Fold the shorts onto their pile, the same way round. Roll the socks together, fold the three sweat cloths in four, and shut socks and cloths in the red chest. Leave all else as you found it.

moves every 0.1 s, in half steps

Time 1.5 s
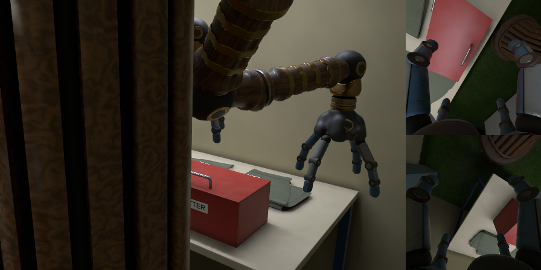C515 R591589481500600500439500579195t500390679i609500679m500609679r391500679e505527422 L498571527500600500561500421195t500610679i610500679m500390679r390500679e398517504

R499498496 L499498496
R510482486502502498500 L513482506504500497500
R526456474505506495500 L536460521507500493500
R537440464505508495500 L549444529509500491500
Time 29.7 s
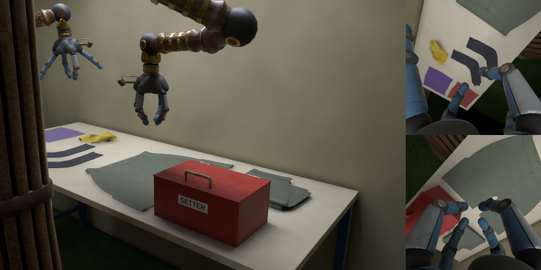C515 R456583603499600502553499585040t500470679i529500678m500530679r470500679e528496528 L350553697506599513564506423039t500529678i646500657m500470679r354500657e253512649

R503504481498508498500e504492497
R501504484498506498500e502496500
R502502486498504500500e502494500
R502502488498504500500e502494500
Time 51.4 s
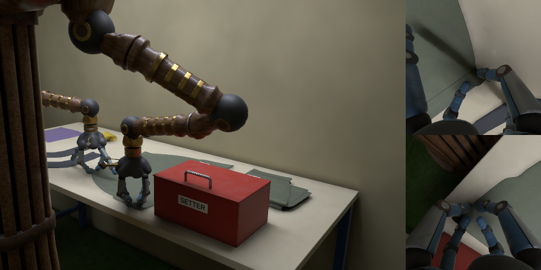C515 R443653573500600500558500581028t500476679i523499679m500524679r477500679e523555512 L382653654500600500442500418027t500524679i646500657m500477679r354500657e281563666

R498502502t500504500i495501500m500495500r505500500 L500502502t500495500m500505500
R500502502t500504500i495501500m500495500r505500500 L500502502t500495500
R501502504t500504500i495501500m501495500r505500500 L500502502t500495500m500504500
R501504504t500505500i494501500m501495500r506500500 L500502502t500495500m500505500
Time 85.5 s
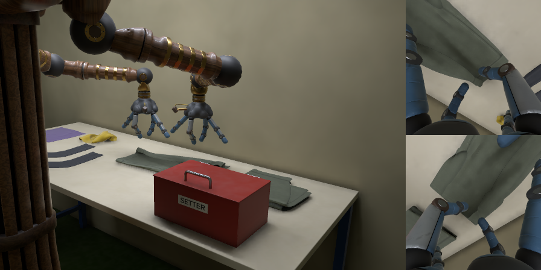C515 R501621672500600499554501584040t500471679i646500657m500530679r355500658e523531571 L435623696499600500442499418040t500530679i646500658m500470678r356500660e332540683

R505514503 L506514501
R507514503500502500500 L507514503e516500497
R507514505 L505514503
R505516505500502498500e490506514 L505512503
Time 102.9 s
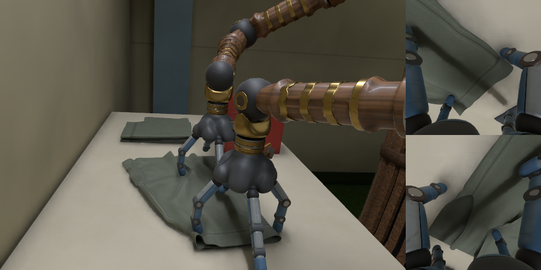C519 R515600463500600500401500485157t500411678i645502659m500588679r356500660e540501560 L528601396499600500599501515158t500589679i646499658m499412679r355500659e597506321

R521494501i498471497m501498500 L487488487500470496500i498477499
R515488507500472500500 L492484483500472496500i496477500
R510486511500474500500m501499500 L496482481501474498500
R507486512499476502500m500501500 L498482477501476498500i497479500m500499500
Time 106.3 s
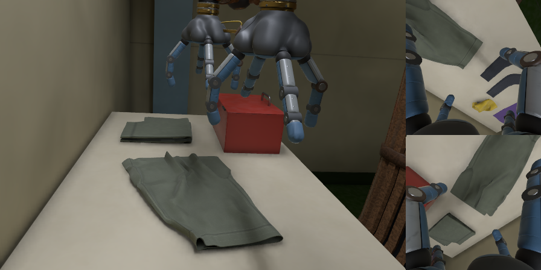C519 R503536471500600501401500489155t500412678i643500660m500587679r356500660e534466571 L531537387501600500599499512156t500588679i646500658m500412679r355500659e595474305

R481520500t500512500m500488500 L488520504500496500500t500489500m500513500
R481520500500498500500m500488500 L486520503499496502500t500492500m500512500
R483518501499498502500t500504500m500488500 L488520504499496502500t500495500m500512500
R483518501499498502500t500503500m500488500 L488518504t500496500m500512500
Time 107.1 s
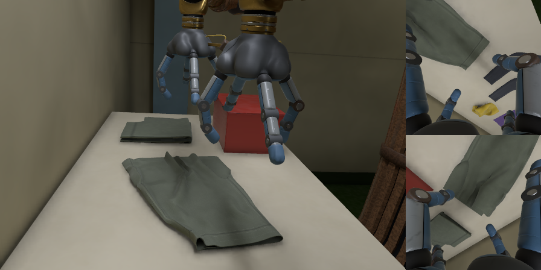C519 R494545472501600500401501486107t500433678i642500661m500559679r357500660e533471568 L524546388501600500598499517107t500569679i646500658m500441679r355500659e592479309

R483520501501498503500t500512500m500488500 L488518504499496502500t500488500m500512500e489504510
R483518501500496500500t500511500m500488500 L488518504t500488500m500512500
R483518501t500511500m500488500e493500488 L488518504500498500500t500488500m500512500
R481518500t500511500m500488500e493502486 L488518504500496500500t500487500m500512500
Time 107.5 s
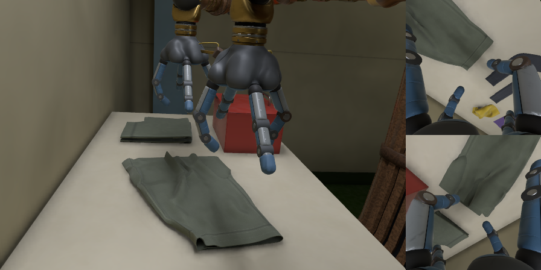C519 R489550472501600500401501484078t500447679i642500661m500545679r357500660e532472566 L521550389501600500598499520078t500553679i646500658m500455679r355500659e590480311

R481516500501498503500t500511500m500488500 L488518504502496501500t500487500m500512500
R484518499t500511500m500488500 L489520502501496503500t500487500m500512500
R483518501499498502500t500511501m500487500 L489520502499496502500t500487500m500512500
R481518500t500511500m500488499 L488518504500496500500t500487500m500512500
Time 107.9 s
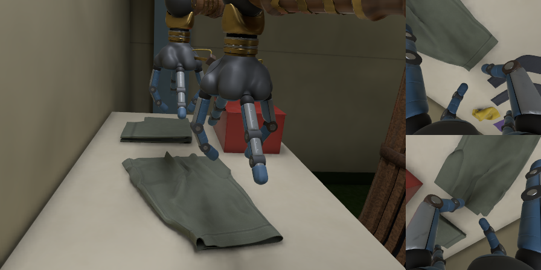C519 R485555472500600500402500482051t500461679i642500661m500531679r357500660e531474565 L518555390500600500597500523048t500537679i646500658m500469679r355500659e589483314

R481518500500498500500t500512500m500494499 L488518504t500487500m500506500
R483520501t500513500m500495500 L488518504500496500500t500494499m500502499
R483518501t500502499i503500497m500495498 L488518504t500494497i499500501m500510496r500500499
R483518501499498502500t500507495i501500499m500484493r500500499 L488518504501498503500t500497500i500500499m500502500r499500498
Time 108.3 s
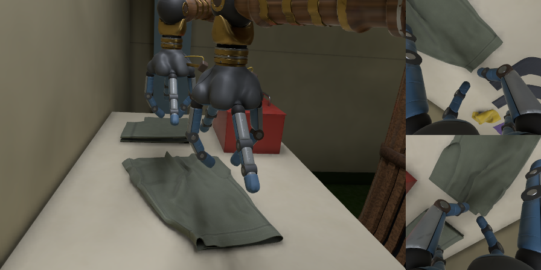C519 R480559472501600500402501481029t500474679i642500661m500523679r357500660e531476562 L515560391501600500597499525030t500526678i646500658m500476678r356500659e587485316

R482518498t500503500i504500496m499500500r497500497 L489518502501496503500t500495498i499500501m500507497r499500499
R481518500502498501500t500508498i503500497m500493497r498500498 L489520502t500489495i496500503m500514492r501500500
R481518500502498501500t500512496i500501500m500488493r499500499 L488520504500496500500t500500501i502500498m500498501r495500495e486504515
R483520501499498502500t500499501i505500495m500505502r495500495e492504483 L486520503t500499500i502500498m500501500r496500496
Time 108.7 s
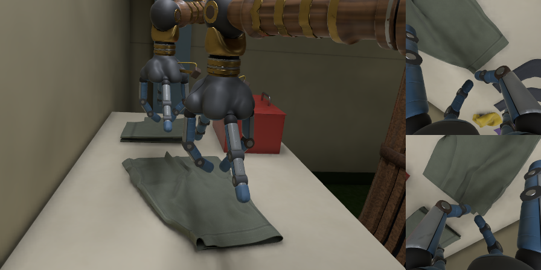C519 R475564472500600501402501480013t500481676i640500663m500514674r360500663e530478559 L511564392501600500596499528010t500517675i642500661m500488673r361500664e586487318

R483518501499498502500t500496503i503500497r497500497 L488518504499496502500t500498499i496500503m500504498r498500498
R481516500i505500496m500513507r497500497 L489518502t500503502i502500498m500494503r491500492
R482518498500498500500i503500497 L489518502500496500500
R484518499i503500497 L489518502t500505503r491500492
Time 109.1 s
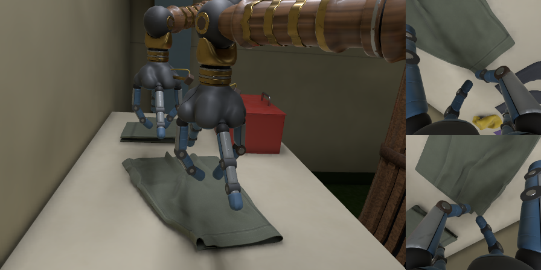C519 R471568472501600500402501478025t500478679i641500662m500522679r362500665e529479557 L508569392501600500595499531020t500521678i644500659m500481677r357500661e584489321

R481518500501498503500i505500496r495500496 L488518504501498503500r496500496
R481518500501498503500i503500497 L488518504501496503500
R483518501500498500500i503500497 L488518504500496500500
R483518501500498500500i505500496r495500496 L489520502500496500500r496500497
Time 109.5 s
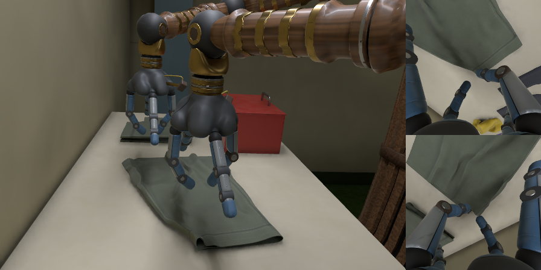C519 R466573472500600500403501476025t500477679i639500664m500522679r359500662e528481553 L505573393501600500594499533025t500523679i646500658m500478679r357500660e582491324

R481518500i505500496r495500496 L488520504
R482518498499498502500 L488518504499496502500r497500497
R484518499i505500496 L487518501
R483518501502498501500i503500497 L487518501502496501500
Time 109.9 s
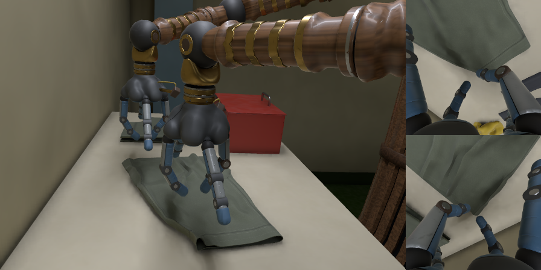C519 R462578472500600500403500475025t500477679i643500660m500522679r355500658e528484550 L501578394501600500593500536025t500523679i646500658m500478679r354500657e581493327

R481516500502498501500 L488518504502496501500e489504517
R482516498499498502500i503500497 L488520504
R483518501499498502500i504500496 L489518502499498502500
R483520501e491504473 L491518503499496502500
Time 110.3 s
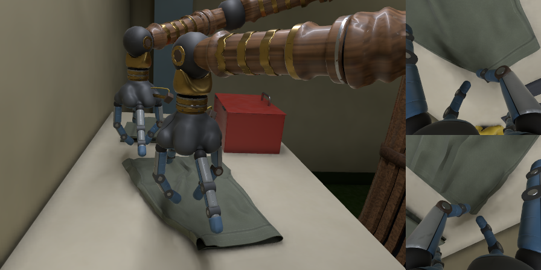C519 R457582472500600500404500474025t500477679i643500661m500522679r354500657e527485546 L498583395501600500592499538025t500523679i646500658m500478679r354500657e579495330

R481518500500498500500 L488518504500496500500
R481516500i505500496 L486518503500496500500
R484518499501498503500 L486518503
R484516499501498503500i503500497 L491518503501496503500
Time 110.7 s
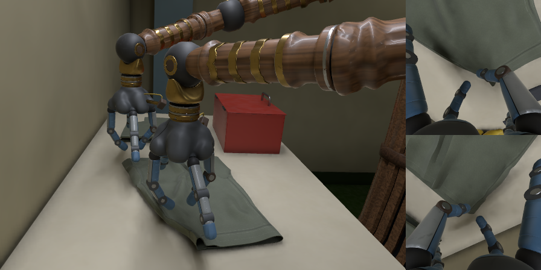C519 R452587472500600500404501472025t500477679i646500658m500522679r354500657e525486541 L495587396501600500591499540025t500523679i646500658m500478679r354500657e577497334

R491508499 L497510501
hold
hold
hold
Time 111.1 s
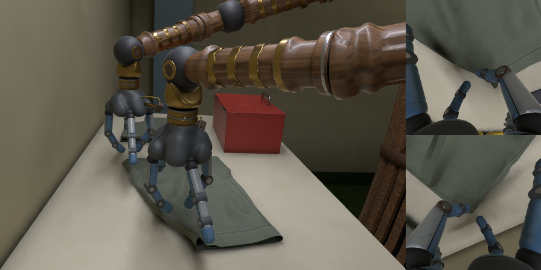C519 R451588472500600500404500472025t500477679i646500657m500522679r354500657e525487540 L494588396500600500591500542025t500523679i646500658m500478679r354500657e577498335

R500514500 L499514502
R496532500 L496532502
R494540498 L494540501e489510524
R497536498 L496536502
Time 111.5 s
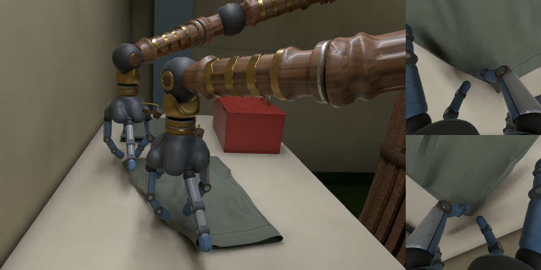C519 R450594472500600500404500472025t500477679i646500657m500522679r354500657e526490536 L493594396500600500591500542025t500523679i646500658m500478679r354500657e576499337

R500526500 L499526502
R503518499 L503518499500500500500
R504514498 L503514499
R503512499 L503512499
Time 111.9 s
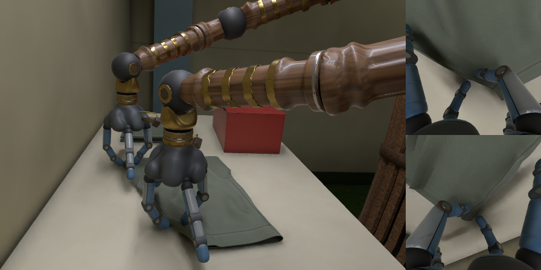C519 R449600472500600500404500472025t500477679i646500657m500522679r354500657e526493534 L493600397501600500591499542025t500523679i646500658m500477679r354500657e576502340

R503506499 L503506499
hold
L501504498
Lt500502501
Rt500502501m500497500 Lt500499501m500503500
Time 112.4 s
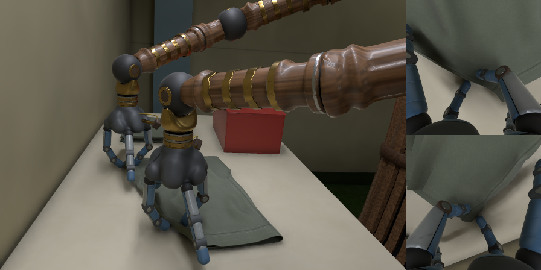C519 R450600472500600500404500472025t500478678i646500657m500522679r354500657e526494533 L493600397501600500591499542024t500521678i646500658m500477679r354500657e576502340

R504500500t500504500m500495500 L503502499t500497501m500505500
Rt500504500m500495500 L504502500
R506500502t500505500m500494500 L506504502t500497501m500505500
R507500500m500494500 L506504502t500497501m500505500
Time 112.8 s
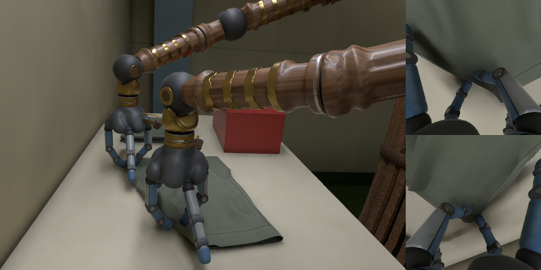C519 R450600472500600501404500472014t500483679i646500657m500517679r354500657e527494534 L494600397501600500591499542014t500516678i646500658m500483679r354500657e576502340

R507500500t500504500m500494499 L506502502t500497501m500505500
R506500502t500504500m500493499 L507502500t500497501m500506500
R508500503t500504500m500493499 L507504500t500496501m500506500
R509500501t500505500 Lt500496501m500506500
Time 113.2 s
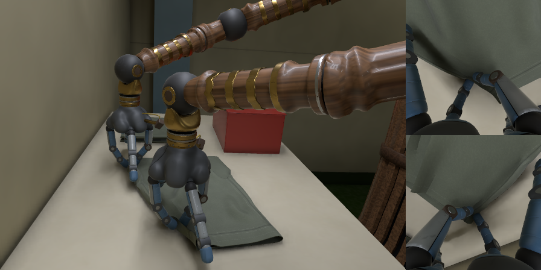C519 R451600472500600500404500472004t500488679i646500657m501512680r354500657e527494535 L495600398501600500591499542002t500510678i646500658m500488680r354500657e577502339

R509500501t500505500m499493500 L506504502t500497501m500507500
Rt500505500m499492501e497496493 L507504500t500502500m500509500
R504502500t500506499m499496500 Lt500501500
Rt500506497i499500501m499490495r501500501 Lt500490495i497500503m500516490r503500503
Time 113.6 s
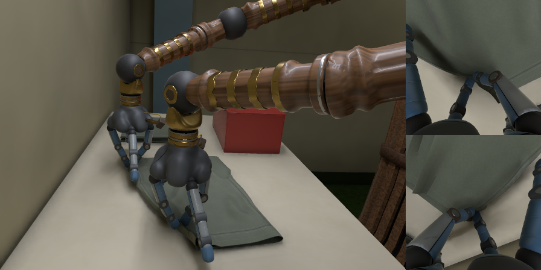C519 R452600472499600500404500472000t500492680i646500657m500507682r354500657e527493536 L495600398500600500591500542000t500512680i646500658m501492682r354500657e577502339

Rt500513492i494500505m499477487r505500504 Lt500481490i494500505m499526480r507500506
Rt500520487i493500506m500466479r507500506 Lt500475485i492500506m499533472
Rt500522485i492500506m500464476r508500506 Li492500506r508500506
Ri492500506r508500506 Li492500506m499535473r508500506
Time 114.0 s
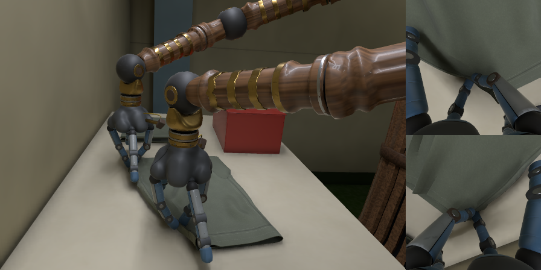C519 R452600472500600500404500472000t500493679i639500663m501505682r361500664e527493536 L495600398500600500591500542000t500507678i637500664m501489681r362500664e577503339

Rt500522485i492500506m499464475r508500506 Li492500505r508500506
Ri492500505r508500505 Li492500505r508500505
Ri492500505r508500505 Li492500505r508500505
Ri492500505r508500505 Li492500505r508500505
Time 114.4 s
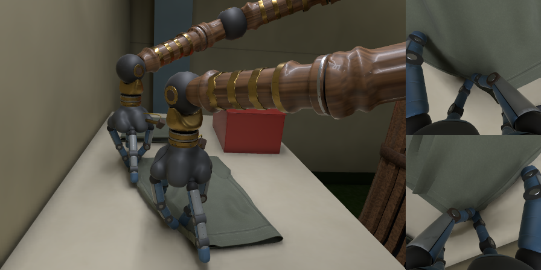C519 R452600472500600500404500472000t500492679i629500670m501505682r371500670e527493536 L495600398500600500591500542000t500507678i628500670m501489681r371500670e577503339

Ri492500505r508500505 Li492500504r508500505
Ri492500505r509500505 Li492500504r509500505
R506494502i491500504r508500504 L504500500i493500504r507500504
R508484503i493500504r506500503 L511492502r505500502
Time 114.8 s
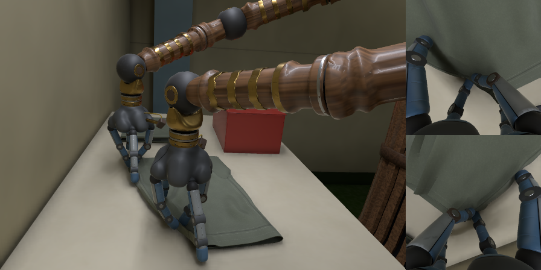C519 R452599473500600500404500472000t500493679i619500675m500505682r380500675e527493537 L495600398500600500591500542000t500507678i619500675m501489681r380500676e578503339

R508472503i494500503r505500502 L515482503i496500502r504500502
R509468501 L516478501
R509468501 L514478500i498500501r502500501e497488493
R509470501i499500500 L513478501
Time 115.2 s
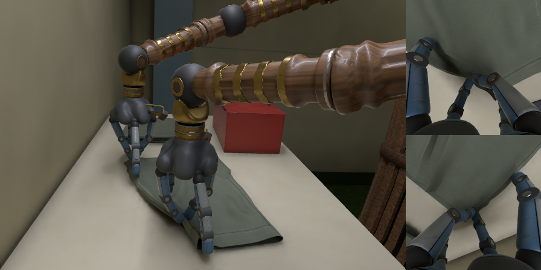C519 R454593473500600500404500472000t500493679i616500677m500505682r385500677e527490541 L498595398500600500591500542000t500507678i616500677m501489681r384500677e579501336

R507470500 L512478503
R507470500 L512480503
R506478502t500512492i502500499m500480487r499500500 L510484499
R504490500i506500497m500482485r494500498
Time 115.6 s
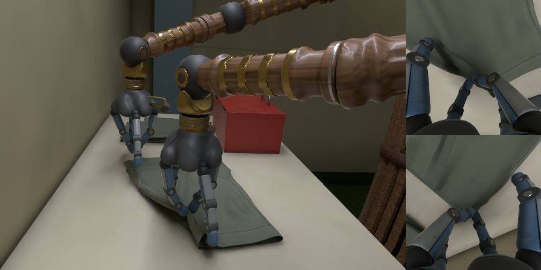C519 R455588473500600500404500472000t500492679i616500677m501505682r384500677e527488544 L500592399500600500591500542000t500507678i616500677m500489681r384500677e579500334

Rt500509494i495500502m500487488r505500502 L503498499
Rt500508495i491500504m499489490r509500504
Rt500501499i491500504m499496496r508500504
Ri503500499r497500499
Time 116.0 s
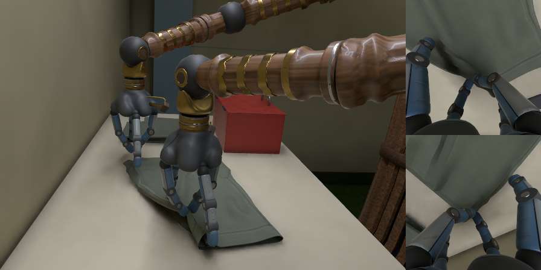C519 R454588473500600500404500472000t500493678i610500680m500509680r389500680e527488543 L500592399500600500591500542000t500507678i616500677m500489681r384500677e579500334

R507494500t500500499i513500494r488500494 L506496502
R521478504i516500492r485500492e500490512 L515486503500502500500
R537462509i514500493r487500493e504480531 L526478505500504500500
R543454511500502500500i509500495m500495497r491500495e506480535 L530472505500506500500
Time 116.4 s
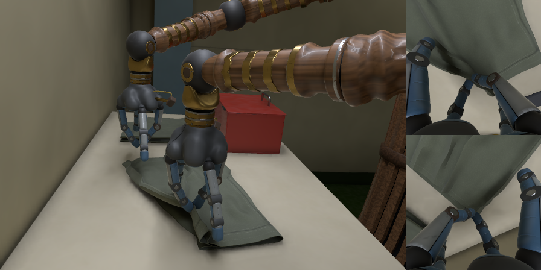C519 R460583475499600501404499472000t500493677i626500672m500508680r374500672e528486549 L503589400500600500592500540000t500507678i616500677m500489681r384500677e580499332

R543454511t500501500i506500497r494500497e507484533 L530472505500506500500
R543458511i503500498r496500498e508486531 L527472506500504500500
R541458510499502497500i502500498e507486526 L527474506500504500500
R541456510i501500499r499500499 L527472506501504498500
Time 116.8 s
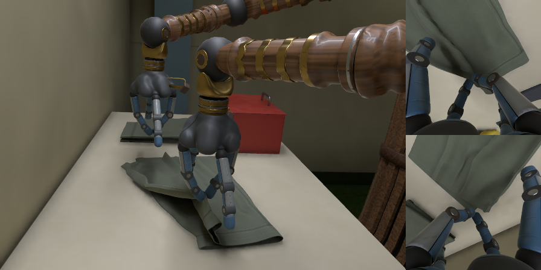C519 R469573477500600500404500473000t500493678i630500669m500509680r369500669e530481558 L509583401500600500593500536000t500507678i616500677m500489681r384500677e582498328

R541456510501502498500t500500499 L530472505501504498500
R543458511 L530474505500504500500
R544456509500502500500 L527474506498504499500
R543456511m500496497e508480524 L527472506499504497500e498486492
